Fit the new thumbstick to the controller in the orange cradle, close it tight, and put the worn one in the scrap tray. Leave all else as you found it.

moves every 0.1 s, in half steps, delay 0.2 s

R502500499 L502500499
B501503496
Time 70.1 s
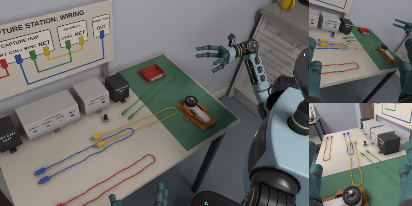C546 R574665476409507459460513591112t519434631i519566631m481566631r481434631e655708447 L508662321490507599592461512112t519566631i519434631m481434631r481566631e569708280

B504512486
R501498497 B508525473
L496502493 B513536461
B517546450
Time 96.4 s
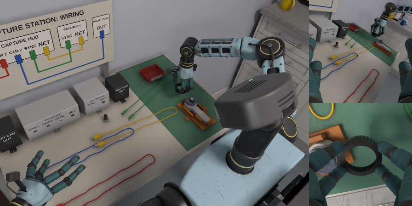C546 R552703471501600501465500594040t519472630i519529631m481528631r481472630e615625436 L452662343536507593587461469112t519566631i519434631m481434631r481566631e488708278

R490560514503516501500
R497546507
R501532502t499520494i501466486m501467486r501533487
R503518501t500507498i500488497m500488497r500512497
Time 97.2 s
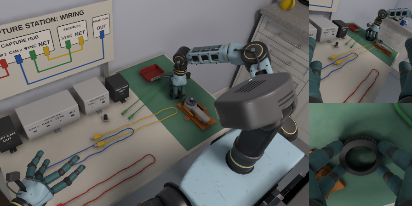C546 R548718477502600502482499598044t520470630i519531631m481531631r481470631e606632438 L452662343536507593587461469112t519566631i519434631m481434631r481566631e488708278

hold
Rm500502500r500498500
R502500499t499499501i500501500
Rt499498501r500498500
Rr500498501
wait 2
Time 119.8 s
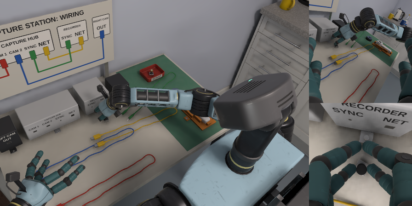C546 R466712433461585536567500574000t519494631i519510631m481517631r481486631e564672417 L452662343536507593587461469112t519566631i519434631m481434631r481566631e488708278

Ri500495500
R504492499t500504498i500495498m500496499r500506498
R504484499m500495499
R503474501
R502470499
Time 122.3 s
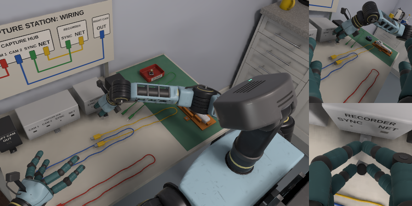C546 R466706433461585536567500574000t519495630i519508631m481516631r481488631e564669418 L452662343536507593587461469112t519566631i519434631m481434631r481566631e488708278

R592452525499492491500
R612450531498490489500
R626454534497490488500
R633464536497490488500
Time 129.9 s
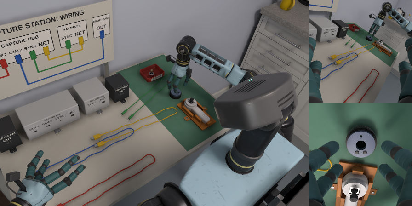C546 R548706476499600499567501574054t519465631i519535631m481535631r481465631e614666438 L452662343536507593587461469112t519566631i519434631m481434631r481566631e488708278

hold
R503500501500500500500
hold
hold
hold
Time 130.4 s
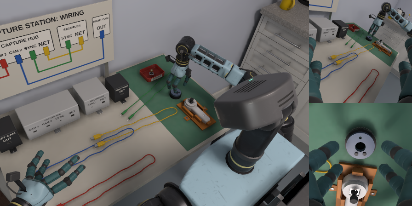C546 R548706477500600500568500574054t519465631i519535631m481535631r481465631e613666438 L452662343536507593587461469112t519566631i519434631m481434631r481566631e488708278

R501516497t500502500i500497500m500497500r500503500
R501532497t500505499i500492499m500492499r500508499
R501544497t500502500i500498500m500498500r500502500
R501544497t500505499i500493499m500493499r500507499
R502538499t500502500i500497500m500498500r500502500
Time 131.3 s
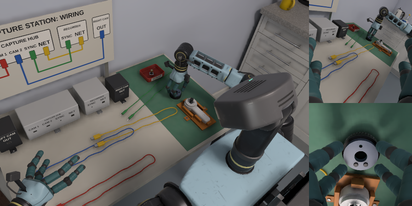C546 R548714477500600500568500574041t519470631i519528631m481528630r481472630e613669437 L452662343536507593587461469112t519566631i519434631m481434631r481566631e488708278

Rt500505500i500495500m500496500r500505500
Ri500495500m500495500r500505500
Rt500506500i500494500r500505500
Rt500506500i500494500m500495500r500505500
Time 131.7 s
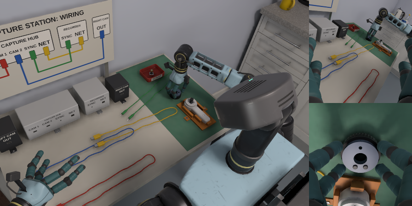C546 R548716476500600500568500574044t519469631i519530631m481530631r481470631e613669437 L452662343536507593587461469112t519566631i519434631m481434631r481566631e488708278

R502500499t500503499i500495499m500497499r500504499
Rt500505498i500490497m500491498r500509498
hold
hold
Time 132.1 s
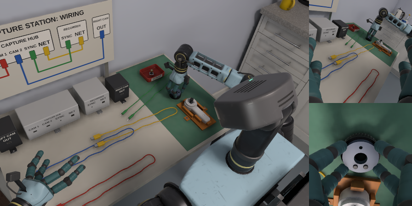C546 R548716476500600500567500574034t519475632i519526632m481526631r481475631e613669437 L452662343536507593587461469112t519566631i519434631m481434631r481566631e488708278

R502488499m500493498
R502472496
R513450484500504500500
R530436466499508498500
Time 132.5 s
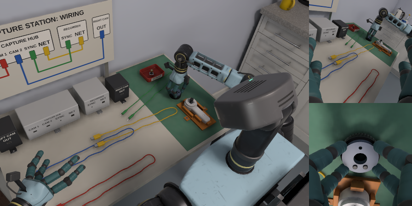C546 R548716476500600500568500574033t519475631i519524631m481525631r481475631e613669437 L452662343536507593587461469112t519566631i519434631m481434631r481566631e488708278

R549436441499514498500
R566444422499518498500
R571466416499518498500
R566482422499518498500
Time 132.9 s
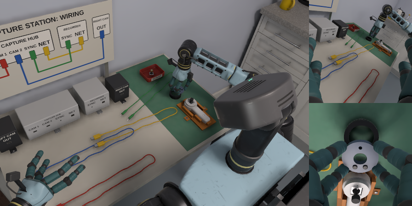C546 R551707472500600500570500571033t519475631i519524631m481524631r481475631e618666438 L452662343536507593587461469112t519566631i519434631m481434631r481566631e488708278

R551496437496514498500
R535500455496510498500
R521502474
hold
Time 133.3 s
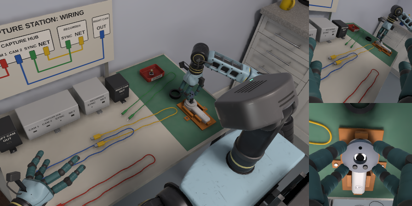C546 R562703460500600501577499564033t519475631i519524631m481524631r481475631e632665435 L452662343536507593587461469112t519566631i519434631m481434631r481566631e488708278

hold
hold
hold
R502500499
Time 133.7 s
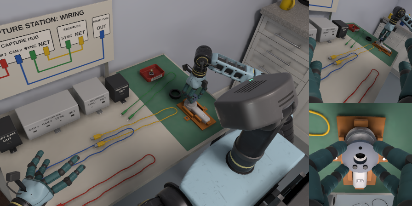C546 R564703457501600500578500562033t519475631i519524631m481524631r481475631e635665434 L452662343536507593587461469112t519566631i519434631m481434631r481566631e488708278

R503504498497502499500
R503508498
R502514499
R502516499
R502518499
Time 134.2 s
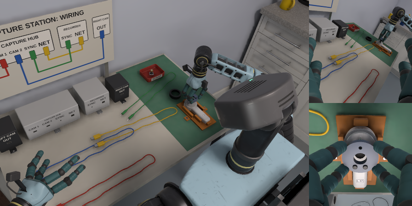C546 R564704457501600499579500562033t519475631i519524631m481524631r481475631e635665434 L452662343536507593587461469112t519566631i519434631m481434631r481566631e488708278

R501518497
R501516497
R502514499
R502512499
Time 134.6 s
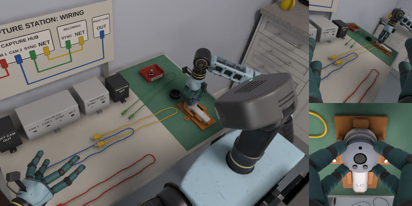C546 R564707457501600498579500562033t519475631i519524631m481524631r481475631e635666434 L452662343536507593587461469112t519566631i519434631m481434631r481566631e488708278

R502510499
R502510499
hold
hold
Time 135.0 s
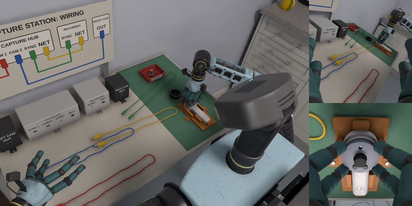C546 R564709457501600498579500562033t519475631i519524631m481524631r481475631e635666433 L452662343536507593587461469112t519566631i519434631m481434631r481566631e488708278

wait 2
Rt500502500i500496499m500497499r500504499
Rt500499500i500499500m500499500r500499500
Rt500498500i500502500m500502500r500498500
Rt500496500i500504500m500504500r500496500
Rt500496500i500505500m500505500r500496500
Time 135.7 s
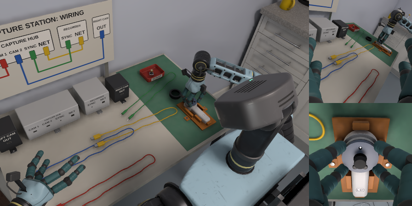C546 R564710457501600498579500562035t519474631i519525631m481525631r481474631e635666433 L452662343536507593587461469112t519566631i519434631m481434631r481566631e488708278

hold
Ri500503500r500497500
hold
R502490499m500501500r500499500
R502474499t500499500
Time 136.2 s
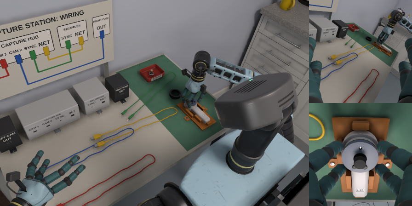C546 R564710457501600498579500562044t519470631i519530631m481530631r481470631e635666433 L452662343536507593587461469112t519566631i519434631m481434631r481566631e488708278

R498458501501496502500t500491500i500509500m500509500r500492500
R494448506501488502500
R487452513500476500500i500507500
R480468523500464500500
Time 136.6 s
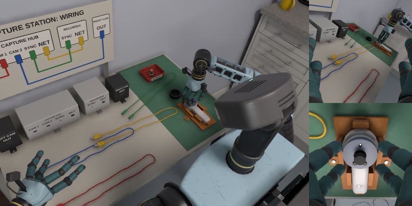C546 R564707457501600498578500562049t519467631i519532631m481532631r481468631e635666433 L452662343536507593587461469112t519566631i519434631m481434631r481566631e488708278

R475482531500456500500
R473492535501452502500
R473496535501450502500
R472498533501448502500
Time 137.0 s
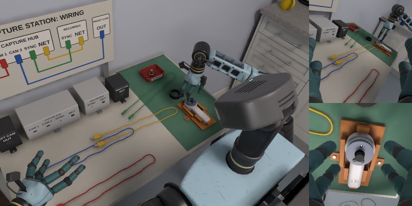C546 R562701460501600498569500572061t519461631i519539631m481538631r481462631e630664435 L452662343536507593587461469112t519566631i519434631m481434631r481566631e488708278

R472500533501448502500
R470504534501448502500
R471512536504448502500
R471518536504448502500
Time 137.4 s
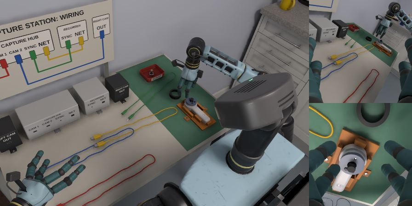C546 R557700466501600498543501590062t519461631i519539631m481539631r481461631e624664437 L452662343536507593587461469112t519566631i519434631m481434631r481566631e488708278

R473524535503450501500
R473528532501452502500
R477528527501458502500
R483524521501468502500
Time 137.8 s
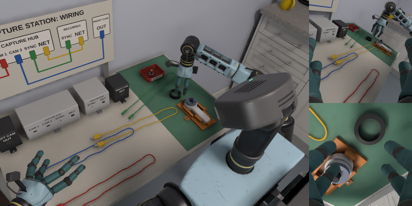C546 R552702471500600499518501598062t519461631i519539631m481539631r481461631e618664438 L452662343536507593587461469112t519566631i519434631m481434631r481566631e488708278

R490516514503480501500
R497508507503490501500
hold
hold
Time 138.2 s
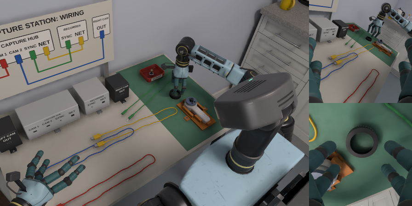C546 R548707476500600499496501600062t519461631i519539631m481539631r481461631e613665438 L452662343536507593587461469112t519566631i519434631m481434631r481566631e488708278

hold
R499512498t500501500i500499500m500499500
R498524497t500509500i500487499m500487499r500513499
R498538497t500503500i500497500m500497500r500503500
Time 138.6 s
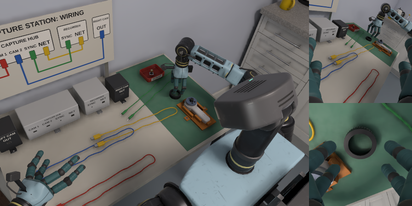C546 R548708477500600500493500600062t519461631i519539631m481539631r481461631e613665438 L452662343536507593587461469112t519566631i519434631m481434631r481566631e488708278

R499544498t500512498i500482497m500481497r500519497
R499542498t500498500i500503500m500503500r500497500
R502534499
R502528499m500509501
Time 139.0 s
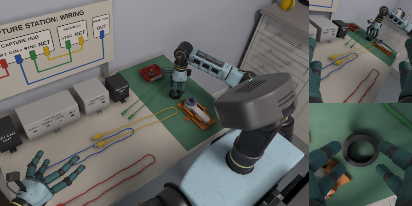C546 R547714476500600500493500600041t519470630i519527630m481527630r481473630e613666438 L452662343536507593587461469112t519566631i519434631m481434631r481566631e488708278

R502520499
R502512499
hold
hold
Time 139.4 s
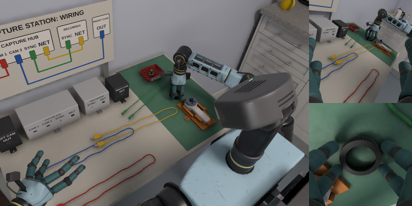C546 R547718477500600500493500600054t519464631i519535631m481535631r481465631e613668437 L452662343536507593587461469112t519566631i519434631m481434631r481566631e488708278

Rt500506500i500494500m500494500r500506500
Rt500512500i500488500m500488500r500512500
Rt500506500i500495500m500495500r500505500
Rt500508498i500487497m500486497r500514497
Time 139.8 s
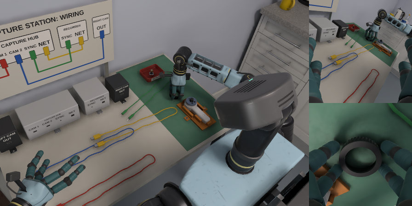C546 R547719477500600500493500600049t519468631i519532631m481532631r481468631e613669437 L452662343536507593587461469112t519566631i519434631m481434631r481566631e488708278

R502500499t500519494i500469489m500469489r500530489
Rt500529488i500456478m500456478r500544478
Ri500456478m500456478r500543478
Rt499527489i500457478m500457478
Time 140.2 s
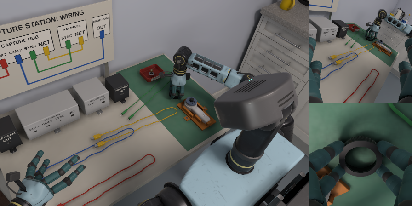C546 R547719477500600500493500600040t519472630i519528631m481529631r481472631e613669437 L452662343536507593587461469112t519566631i519434631m481434631r481566631e488708278

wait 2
R501486497
R502472496501498502500
R509452489502490503500
R518436481505480504500
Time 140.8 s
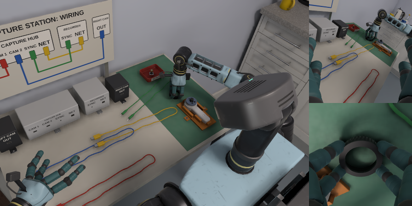C546 R547719477500600500493500600039t520473630i519528631m481528631r481472631e613668437 L452662343536507593587461469112t519566631i519434631m481434631r481566631e488708278

R528426469508468504500
R534426461509460503500
R538438456509454503500
R539454454511452502500
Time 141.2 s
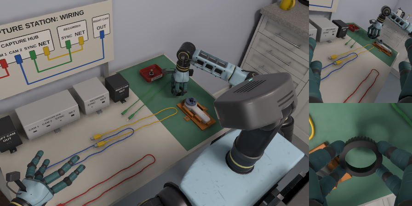C546 R549710474498600503484497599039t520473630i519528631m481528631r481472631e618666438 L452662343536507593587461469112t519566631i519434631m481434631r481566631e488708278

R539470454512452504500
R539484454514452503500
R541494453513452501500
R539500454513452501500
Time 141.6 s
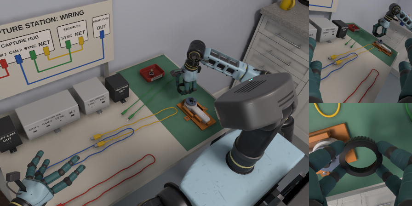C546 R554702468495600508462491592039t520473630i519528631m481528631r481472631e629662436 L452662343536507593587461469112t519566631i519434631m481434631r481566631e488708278

R539504454512454499500
R534504458512456499500
R528504467509464499500
R522502476507474500500
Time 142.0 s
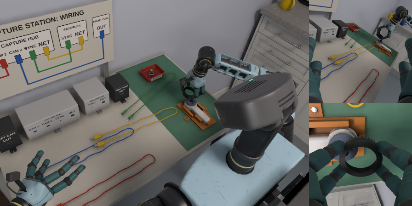C546 R560701461491599514439483578039t520473630i519528631m481528631r481472631e640660433 L452662343536507593587461469112t519566631i519434631m481434631r481566631e488708278

hold
R507500493
R502500496
hold
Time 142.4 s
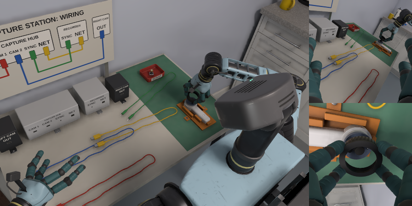C546 R565701456488598518425479563039t520473630i519528631m481528631r481472631e646658430 L452662343536507593587461469112t519566631i519434631m481434631r481566631e488708278

hold
R501506497
R501514497
R501520497
R502522499502500499500
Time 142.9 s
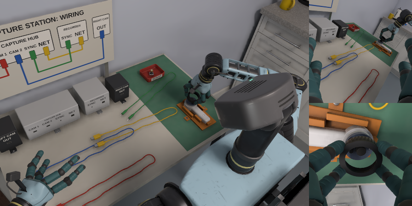C546 R565702455488598518425479562039t520473630i519528631m481528631r481472631e646658429 L452662343536507593587461469112t519566631i519434631m481434631r481566631e488708278

R502518499
R502514499t498526490i501457477m501457477r501542478
R500508500
R498504504
